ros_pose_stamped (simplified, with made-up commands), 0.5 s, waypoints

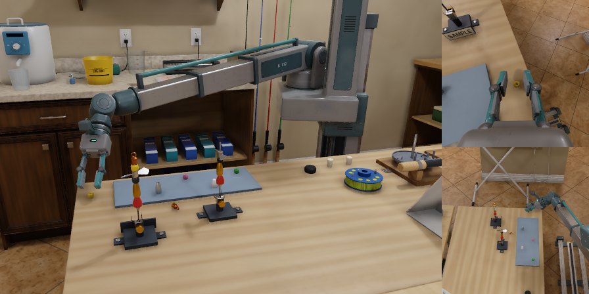R 680 752 48, -6 74 -68, 100 7 0, 31. Base. Camera 263 1637 496, 7 -93 -35, -100 -8 1
pose: {position: {x: 0.6795, y: 0.7517, z: 0.0476}, orientation: {x: -0.623, y: -0.670, z: -0.274, w: 0.296}}
gripper: {position: 0.0315}
base: {forward: 0.0000, left: 0.0000, turn_left: 0.000}

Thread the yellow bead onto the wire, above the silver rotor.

pose: {position: {x: 0.6818, y: 0.7482, z: 0.0210}, orientation: {x: -0.624, y: -0.670, z: -0.275, w: 0.293}}
